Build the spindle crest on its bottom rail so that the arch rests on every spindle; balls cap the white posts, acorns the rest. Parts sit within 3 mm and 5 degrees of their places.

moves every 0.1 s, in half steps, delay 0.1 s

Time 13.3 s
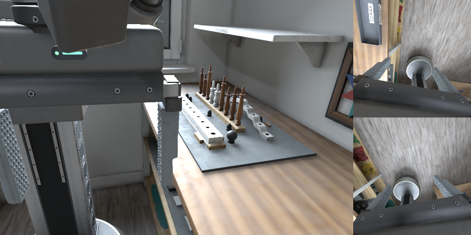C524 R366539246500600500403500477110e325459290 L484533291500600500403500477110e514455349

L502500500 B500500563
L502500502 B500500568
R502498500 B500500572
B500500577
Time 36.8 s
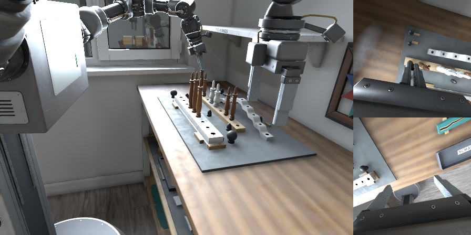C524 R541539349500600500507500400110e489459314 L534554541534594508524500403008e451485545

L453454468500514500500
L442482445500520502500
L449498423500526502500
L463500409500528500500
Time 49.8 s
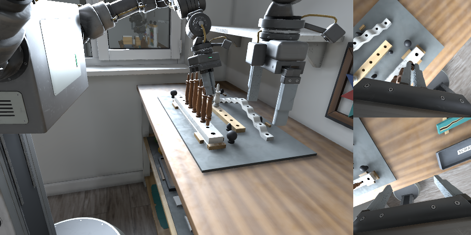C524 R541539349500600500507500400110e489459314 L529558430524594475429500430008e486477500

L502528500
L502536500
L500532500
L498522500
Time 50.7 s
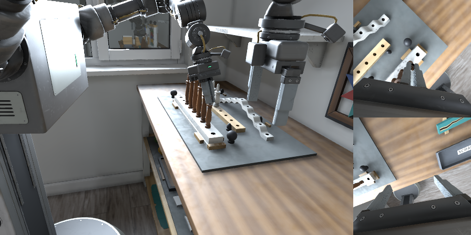C524 R541539349500600500507500400110e489459314 L529565430524594475429500430008e488482500

hold
hold
L502492500
L505462495500498500500e491472491
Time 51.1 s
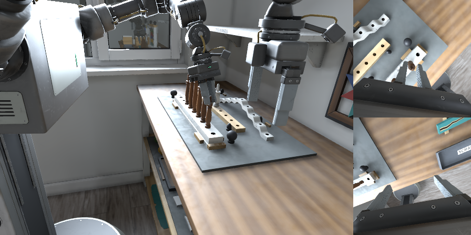C524 R541539349500600500507500400110e489459314 L530564430524594475429500430024e488482500

L509434495500494500500e483454490
L510428521500484500500
L507440555500474500500
L508466588500470500500
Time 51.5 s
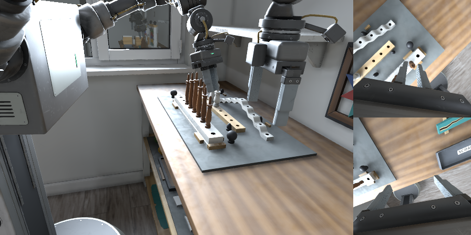C524 R541539349500600500507500400110e489459314 L531551436527594479439500421024e483473502

L507486608500468500506
L508500616500468500500e461502572
L506502616500470500500e460504568
L506500614500470500500e460508566
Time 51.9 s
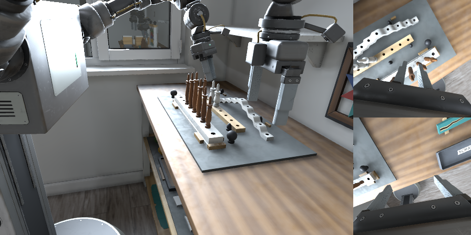C524 R541539349500600500507500400110e489459314 L532550460532594485458500409030e475473516

L506502616500470502500e460512562
L506502616500470500500e461512556
L508502614500470500500e460512552
L508500616502470500500
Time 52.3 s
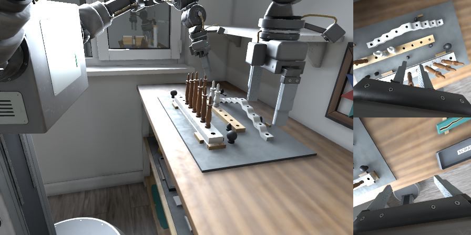C524 R541539349500600500507500400110e489459314 L533551484534594492479499402030e466476529

L506500616502470500500
L504500613502470500500
L506502614500470500500e466512534
L506502614500470500500e470510529
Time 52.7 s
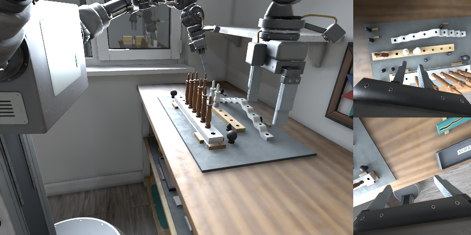C524 R541539349500600500507500400110e489459314 L534551508534594499500499400030e458479537

L506504614500468500500e475512525
L504518603502468500500e483518520
L504536585502470500500e492524515
L508554551502478500500e505530509
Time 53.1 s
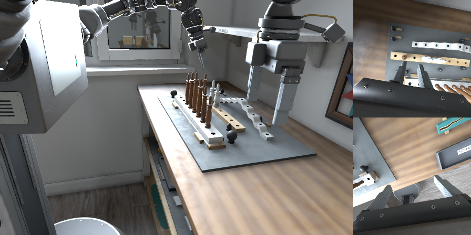C524 R540539349500600500507500400110e489459314 L535555527533594506520499402030e454483541

L514560520500488498500e514528502
L515562506500494498500
L516554504
L512532501
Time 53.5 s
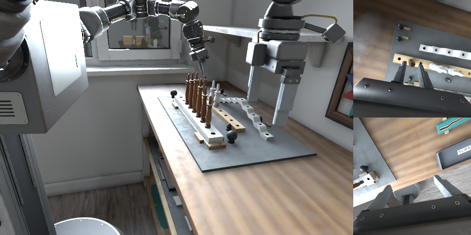C524 R541539349500600500507500400110e489459314 L538567530533594508526499403030e458489542

hold
hold
hold
hold
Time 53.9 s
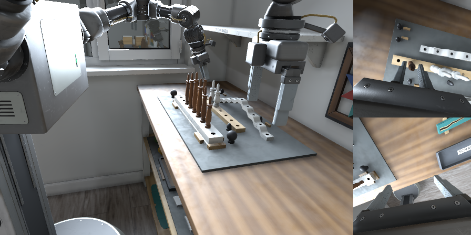C524 R541539349500600500507500400110e489459314 L538569530534594508526499403030e458490541

L500500500500500500470
hold
hold
hold
hold
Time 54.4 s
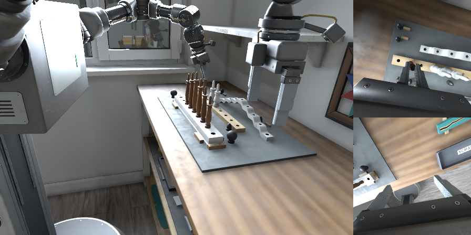C524 R541539349500600500507500400110e489459314 L538569530534594508526499403008e458490541

hold
L500496500
L500476500
L498452498
L490434487500502500500
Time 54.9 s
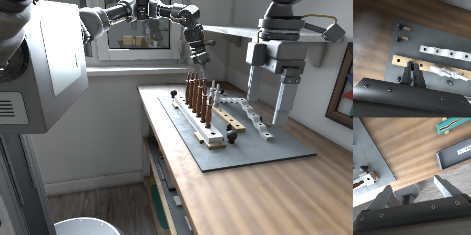C524 R541539349500600500507500400110e489459314 L538566530534594508526499403008e457488541

L475434475502506502500
L455454454500512502500
L437478436500518500500e468482514
L428496427500520500500
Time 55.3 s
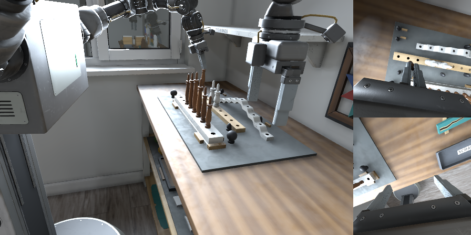C524 R541539349500600500507500400110e489459314 L530554521534594506518500402008e452483543

L426498425500520500500
L428500425500520502500
L432502427500520502500
L444516443498516502500
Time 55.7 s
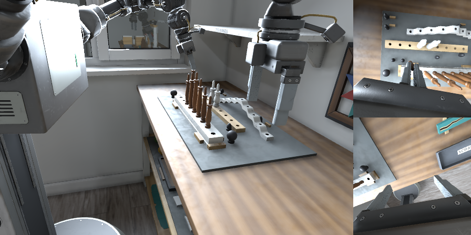C524 R541539349500600500507500400110e489459314 L516554505535594502504501400008e448482545

L464526461498510502500
L482524482
L495510493
hold
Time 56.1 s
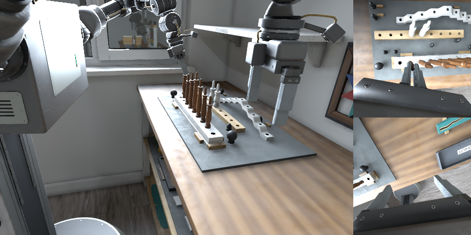C524 R541539349500600500507500400110e489459314 L511558500534594500500500400008e448483545

hold
hold
hold
L500514500500500498500e500502500
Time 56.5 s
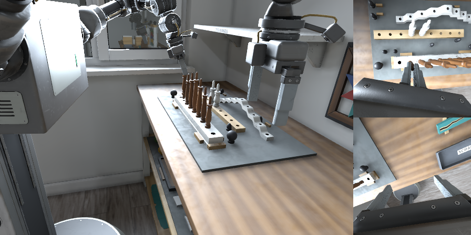C524 R541539349500600500507500400110e489459314 L511558500534594500500500400008e448483545

L500528498500500496500e502510502
L498536498e506516503
L498534500
L500524500
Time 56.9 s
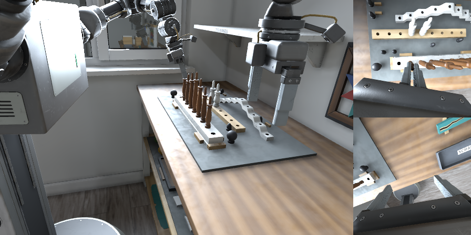C524 R541539349500600500507500400110e489459314 L511564500536593500500500400008e449486546

hold
hold
L498500500500500500516
hold
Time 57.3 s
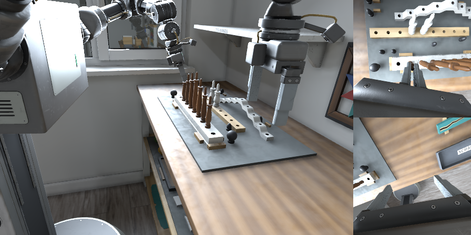C524 R541539349500600500507500400110e489459314 L511565500536593500500500400010e449486546

hold
L500500500
L504496500
L520474502
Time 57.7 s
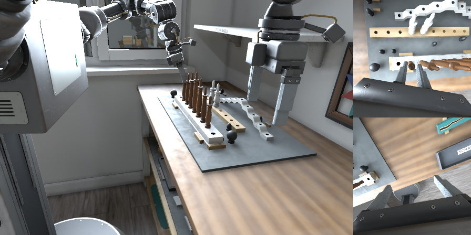C524 R541539349500600500507500400110e489459314 L511565500536593500500500400024e449486546

L540454505
L569468508
L593494513500500502500e546492465
L605516517e557502461
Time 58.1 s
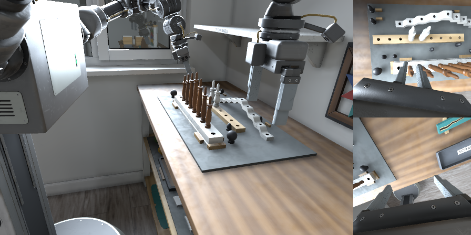C524 R540539349500600500507500400110e489459314 L521559502535594500500500400024e455484541

L603524516500500500506e557510461
L581532512
L557540509
L538546505
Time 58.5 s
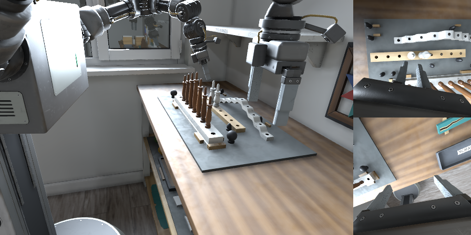C524 R541539349500600500507500400110e489459314 L541566505534594499500499400024e465487535

L526548501
L514530500
L504512498500500500500
hold
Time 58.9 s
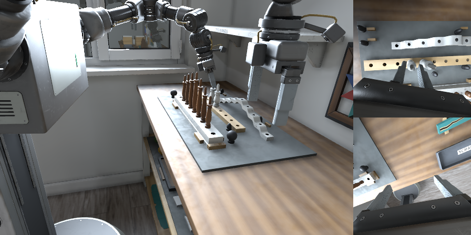C524 R541539349500600500507500400110e489459314 L545572505534594499500500400030e469491533

hold
hold
hold
L500500502500500500470
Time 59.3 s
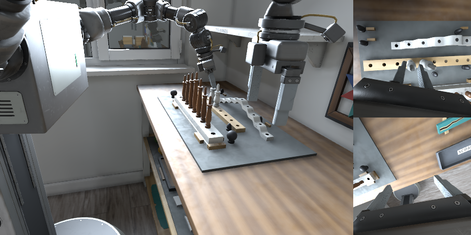C524 R541539349500600500507500400110e489459314 L545572505534594499500500400030e469491533

hold
hold
hold
hold
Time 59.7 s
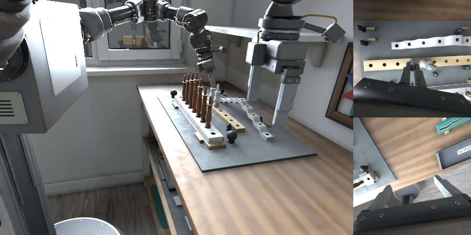C524 R541539349500600500507500400110e489459314 L545572506534594499500500400010e469491533

hold
L500496498
L500476498
L498454500
L488436503e482462502
L471434507e471460511
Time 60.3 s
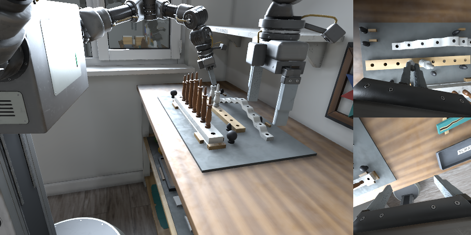C524 R541539349500600500507500400110e489459314 L544566506534594499500500400010e467486533

L442452511e454474529
L417478516e440492547
L403494521e431504554
L403498521e429510552
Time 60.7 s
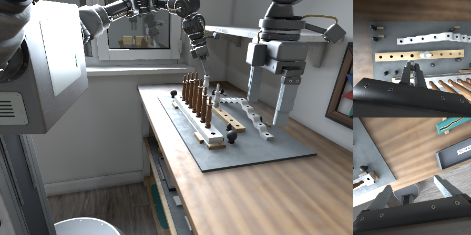C524 R541539349500600500507500400110e489459314 L529558508535594500500500400010e455483541

L403500519e428512548
L410502515
L428514511
L453526508
